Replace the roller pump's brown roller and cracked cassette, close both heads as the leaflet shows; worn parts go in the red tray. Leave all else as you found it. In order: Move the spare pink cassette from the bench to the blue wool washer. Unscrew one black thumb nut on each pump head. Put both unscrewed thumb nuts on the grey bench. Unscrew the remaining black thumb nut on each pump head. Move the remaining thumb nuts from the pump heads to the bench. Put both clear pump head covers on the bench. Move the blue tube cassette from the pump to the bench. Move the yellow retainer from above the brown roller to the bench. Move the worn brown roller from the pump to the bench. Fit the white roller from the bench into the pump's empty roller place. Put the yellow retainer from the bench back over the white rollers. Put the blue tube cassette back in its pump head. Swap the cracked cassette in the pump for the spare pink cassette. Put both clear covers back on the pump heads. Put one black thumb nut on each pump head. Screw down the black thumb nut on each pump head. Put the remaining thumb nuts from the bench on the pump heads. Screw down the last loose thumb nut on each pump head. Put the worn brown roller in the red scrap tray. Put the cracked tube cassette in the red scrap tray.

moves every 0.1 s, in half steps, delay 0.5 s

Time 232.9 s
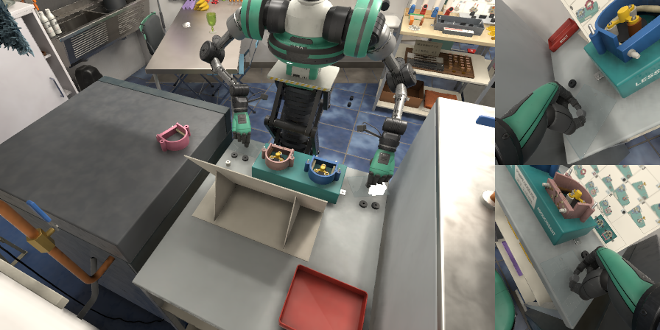C548 R492707472500600500508500400005t515533624i516561625m507545563r490542556l478541551e453654572 L607706415500600499540501592005t515467624i515439625m507455563r490457556l478458551e655656512

Rt500498500i500502499 Lt500502500i500498500
Rt500497500i500503500 Lt500503500i500497500
R500500500i500503500 Lt500503500i499497500m500500501r500501501l500500501
Rt500498500i500503500m500498503r500500503l500499501 Lt500503500m500501505r500502504
Rt500498500m500497505r500499504l501498505 Lm500500505r500501503l501502505
Rm500500506r500498508l500499504 Li500499500m500503506r500502506l500501503
R500492500m500500504 L497486501m499501506r500501504l501502506
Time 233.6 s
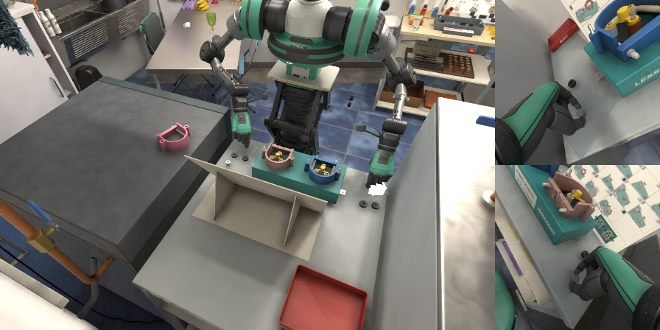C548 R492707472500600500508501400008t515530624i515563626m507545563r490542556l478541551e453654572 L607706415500600500540500592009t515470624i516437626m507455563r490457556l478458551e655656513

R500478500l500500502 L493460500m499500505
R500470500m500500502r500500502 L477438503m500499504r500500502
R499474502m500500502r500500502 L455428505r500500502l500500502
R500482500l501500502 L436428505r500500502l500500501
Rm500500502 L430428504r500500502
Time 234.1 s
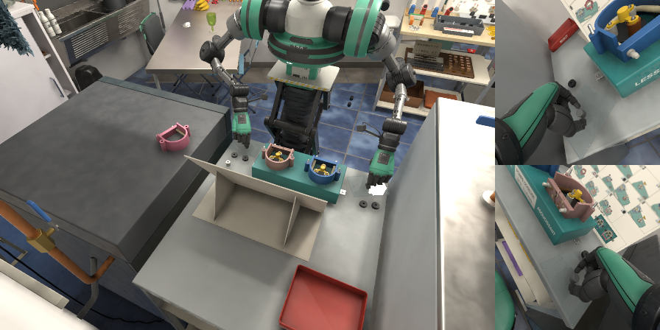C548 R492707472500600501508501400012t515527624i516567626m507543568r490540562l478540555e453654572 L607706415500600500540500592012t514473624i515433626m507457569r490459561l478460555e655656513

Rm499500502 L430428504
Rm499500502l500500501 L430428507
Rm500500502 L426440506
L414460506
L410480506
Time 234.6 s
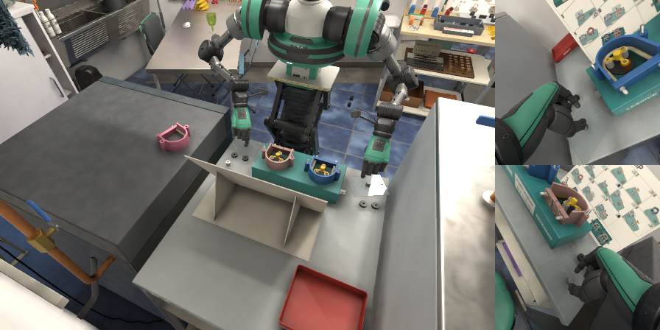C548 R492701472500600500508500400013t515527624i516567626m507543571r490540566l478539557e452652572 L599692416500600499540501592013t514473624i515433626m507457574r490460565l479461559e655656508

L410496506
L424504505
L446506504
L468506502
L487502502
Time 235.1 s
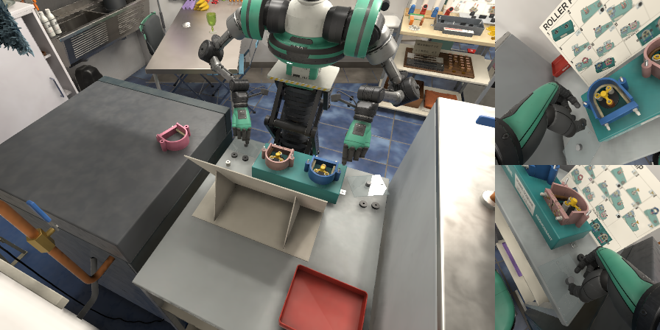C548 R493701472500600500508500400013t515527624i516567626m507543574r490540566l478539559e452652572 L576675417500600499540501592013t514473624i515433626m507457574r490460566l479461560e650658490

L497500501
hold
hold
Lt500502500i500497500m499499501
Lt500516502i500480500m499498509r500501505l500500501
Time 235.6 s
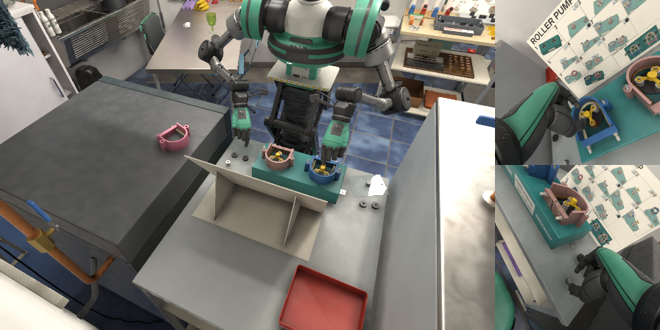C548 R492701472500600500508500400013t515527624i516567626m507543574r490540566l478539559e452652572 L561676418500600499540501591013t514473624i515433626m507457574r490460566l479461560e639662480

Lt500538498i500462495m497474534r498491529l501500515
Lt500552488i502452487m497435539r496457547l497479540
Lt500545482i504462485m497421522r494420535l492437538
Lt500528483i506474485m500443501r497426511l489417508
Lm501473493r502457494l493437484
Li502494496m501489495r503481491l499472481
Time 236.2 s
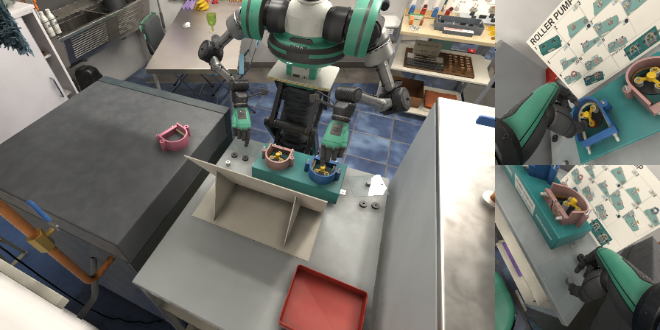C548 R492701472500600500508500400013t515527624i516567626m507543574r490540566l478539559e452652572 L561676418500600499541501591029t514482626i515421626m506456580r490461569l479461561e639662480

Lr502490495l501493492
L500512500t501495505i500505505m500505505r500502504l503505505
L500534500t501489509i500512509m500512509r500510509l502510510
L502552501t500488509i500513510m500512509r500512509
L502558501t500491506i500506504m500505504r500506504l501504504
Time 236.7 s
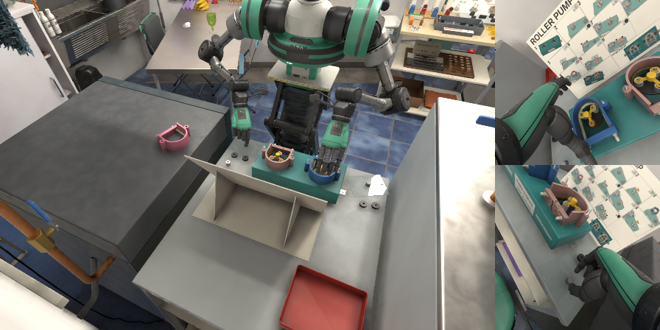C548 R492701472500600500508500400013t515527624i516567626m507543574r490540566l478539559e452652572 L561676418500600499541501591096t514536607i521371607m504374610r486378609l468379589e639662480

L500554500t500495503i500504503m500504503r500503502l500501501
L500546500t500503499i500501500m501500500l500501501
L500532500t500507496i500501501m500502501
Lt500501499i500502501m500501501
L500502500t500497501
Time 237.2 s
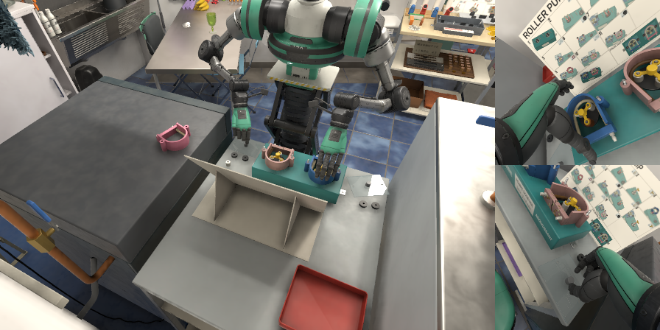C548 R492701472500600500508500400013t515527624i516567626m507543574r490540566l478539559e452652572 L561684419500600500541500591096t515525615i521381616m504382617r487382615l472386595e640663483

Li500501501
Lt500498501m500501500
Rt500502500i500497499 Lt500501500m500502501r500502501l500502502
Rt501507499i501492498m500500499r500501498l501500499 Lt500496503i500505503m500505503r500505503l500505504
Rt500502500i500497500m500501500r500501500l501500501 Lr500505503
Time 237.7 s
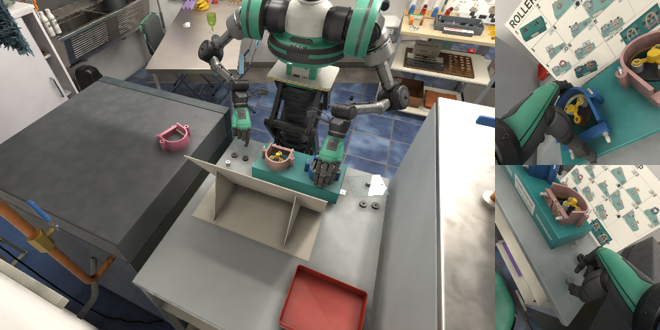C548 R492701472500600500508500400013t515527624i516567626m507543574r490540566l478539559e452652572 L561692419500600500541501591096t515525616i521384618m504384620r487383616l472387596e641664487

Rt500506499i500494499m500500499r500500498l500500499 Lt500495502i500505503m500504503r500505503l500506504
Rt500496501i499504501m500500501r500500501l500500501 Lt500497501i500499499m500505502r500505503l500507505
Lt500495503i500499499m500505503r500505502
Lm500505502r500505501
Lt500495503m500504501r500505501l500504502
Lt500500499m500505500r500506500l500505502
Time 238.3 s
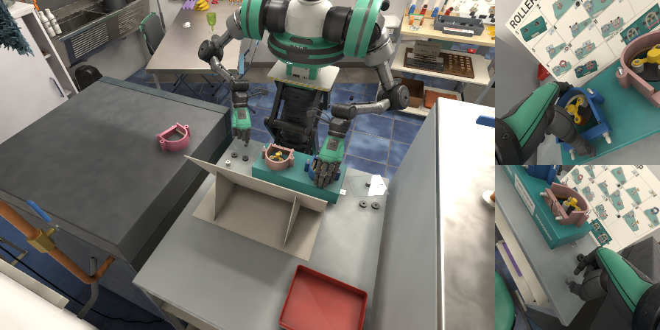C548 R492701472500600500508500400006t515531624i516562625m507544573r490541566l479539559e452652572 L561692418500600499541501591096t515520619i521387620m504389622r488388619l472392600e641664487

L500500500t500493502i500501500m500501500r500500501l500496498
Lt500487504i500505502m500502501r500498500
Lt500481505i500507503m500503501
R508488495 L500494500t500481505i500508503m500506501
R522468483 L500484500m500507501
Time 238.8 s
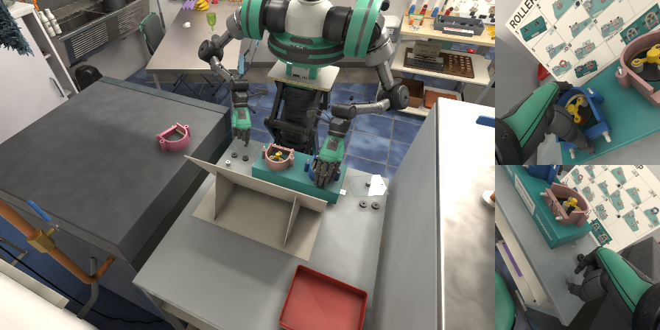C548 R493701472500600500508500400011t515528625i515565625m507543574r490540566l479539560e452652572 L561692419500600500541500591096t515516622i521386619m504395625r488396621l472402606e641664487

R538448469 L499466497
R551438458500498500500 L499448497
R560436452 L498436499i499506502
R563436450 L500430500
R565440446 L505436484
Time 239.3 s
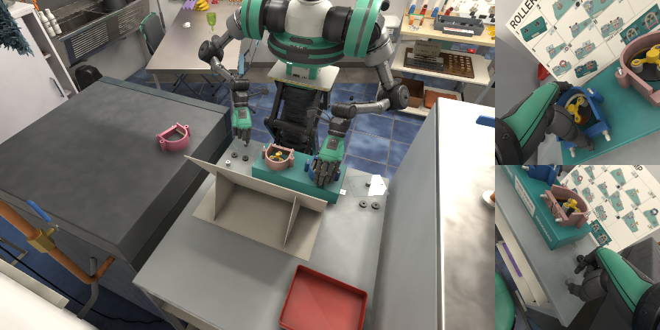C548 R494699471500600500508500400011t515528625i515565625m507543574r490540566l479539560e452653571 L561691419500600500541500591096t515513623i521388620m504394625r488395622l472397603e641664487

R569450444499500502500 L513452459500498500500
R574464440 L524472433500496500500
R578476437 L533490415500496500500
R579482436 L537502405500494500500
R581486437e546482413 L538506403500494500500
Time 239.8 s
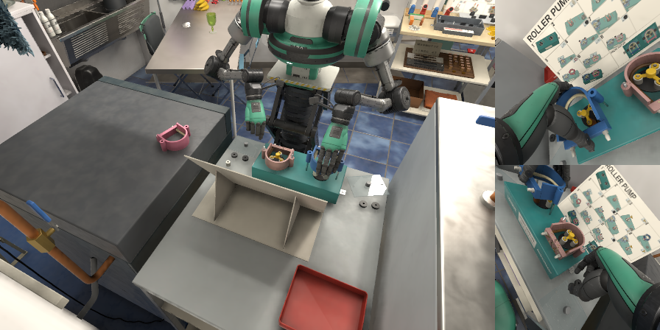C548 R508684460500600500509500400011t515528625i515565625m507543574r490540566l479539560e459662552 L561677419500600499541501591096t515513623i521389620m504394625r488395622l472397603e639663482

R581490437e536470414 L537514405499496502500t500483504i500507503m501509501
R577494435e546470425 L534526409499496502500
R577498435 L531542414498494499500
R579500436 L528558423
R578504437e547458438 L524574437497496501500
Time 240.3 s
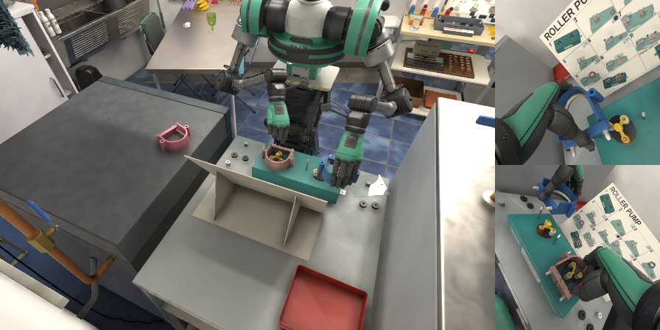C548 R528676443500600501509501400011t515528625i515565625m507543574r490540566l479539560e474665526 L568673399500600500537500593096t515513623i521388620m504393625r488395622l472397603e637659473

R573508441e527440432 L518586450
R558510451e516440442 L514590462
R541512464e512454461 L511584470498498499500
R522508479498500499500e506472478 L508568479
Re502488492 L502548492
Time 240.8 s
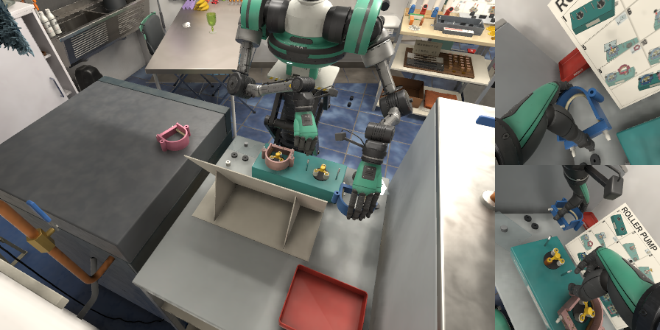C548 R549675426500600501509501400011t515528625i515565625m507543574r490540566l479539560e489658507 L577684376500600501534499594096t515513623i521388620m504394625r488395622l472397603e633657466

R500500500 L498530499
hold
Lt500484504i499508503
hold
hold
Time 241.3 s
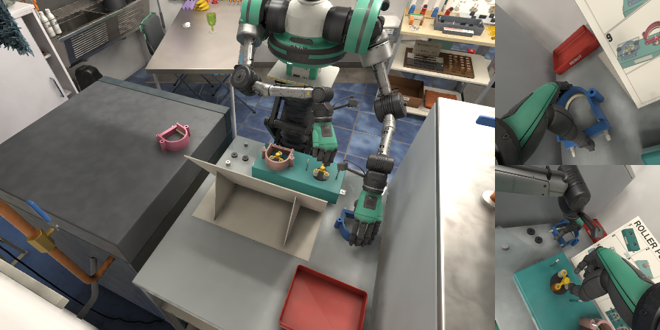C548 R562677416499600500509500400011t515528625i515565625m507543574r490540566l479539560e494645494 L580705367500600500533500595096t515513623i521388620m504394625r488395622l472397603e628658465

Lt500492503i500504502m500504501
R500500500 Lt500499500i500499500m500499500
Lt500499500i500499499r500499500l500499500
Lt500499500i500499499m500498499r500498500l500498499
Lt501500500i500499499m500498499r500497499l500497498
Lt500502499i500497498m500497498r500497499l500496498
Lt500503498r500497499l500497498
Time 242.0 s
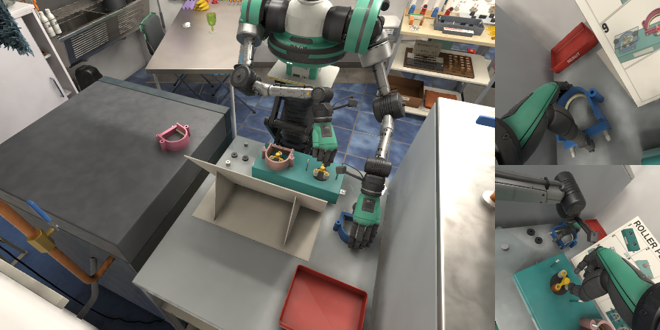C548 R561677416500600500509500400011t515528625i515565625m507543574r490540566l479539560e494645494 L580707367500600500533500595096t515514622i521388620m504394625r488395622l472397603e627659465

L500500500t500501499
Lt500502498m500497498r500494497l500495496
Lt501502499i500501501m500497498r500495497
Lt500501499i500502502
Li500503502
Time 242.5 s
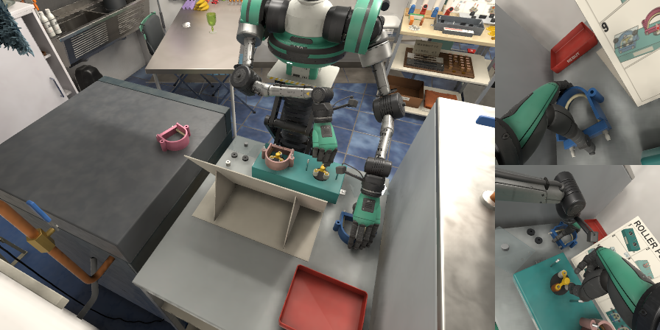C548 R561678416500600500509500400011t515528625i515565625m507543574r490540566l479539560e494645494 L580707367500600500533500595096t515517621i522384618m504390624r488392621l472394601e627659465

R500510500e497498498 L500488500i500503502
R502530501e490496497 L500470500i499503502
R502540501e489492495 L500456500
R502536501e488486493 L499448502
R500524500e490486494 L499452502
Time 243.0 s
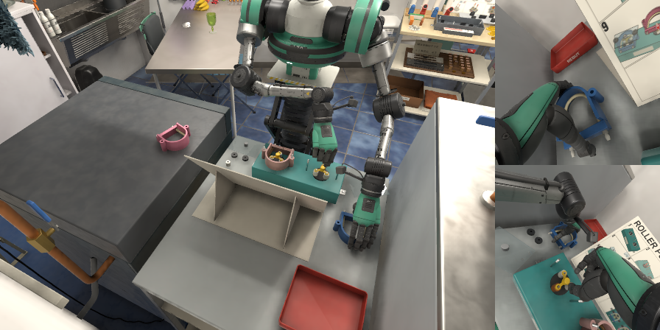C548 R561678416500600500509500400011t515528625i515565625m507543574r490540566l479539560e494645494 L580707367500600500532500595096t515519619i522384618m504386621r487386618l472389597e627659465

L499466502
R500502500 L500480500
L500490500
hold
hold
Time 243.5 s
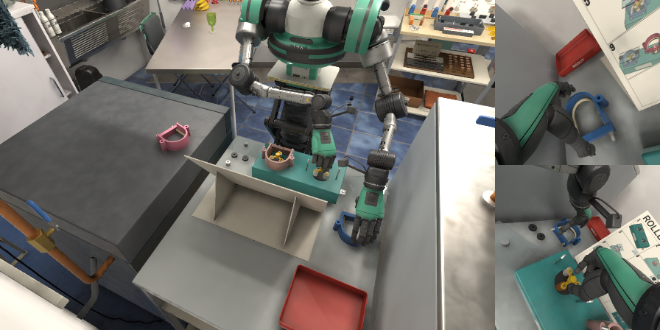C548 R562685416500600500509500400011t515528625i515565625m507543574r490540566l479539560e492643493 L580698367500600499532501595096t515519619i521387620m504386621r487386618l472389597e629658465

hold
Lm500501500
Lt500499501i498501501m500515501r500508502l500501501
Lt500496503i496504502m500546491r500541500l501521509
Lt500494504i495506503m501564465r502568475l505555504
Li497506502m502548457r502559454l507568476
Lm502522464r504530452l505546456
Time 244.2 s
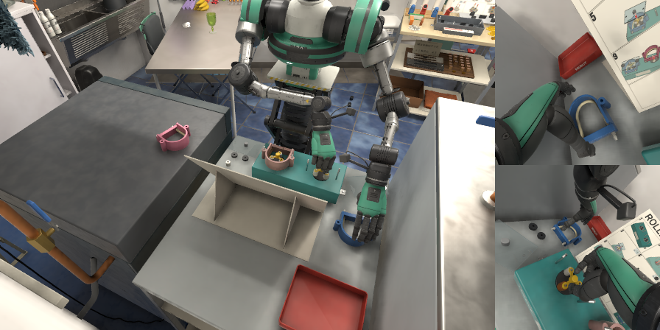C548 R562686416500600500509500400011t515528625i515565625m507543574r490540566l479539560e492642492 L580694367500600500532500595096t515519619i521387620m504386621r487386618l472389597e629657464

Ll503517461
hold
Lt500499500r500500497l501500494
Rt500504500i500498500 Lt500497501i499508502r500500498
Rt499506500i500495500 Lt500492502i499515502
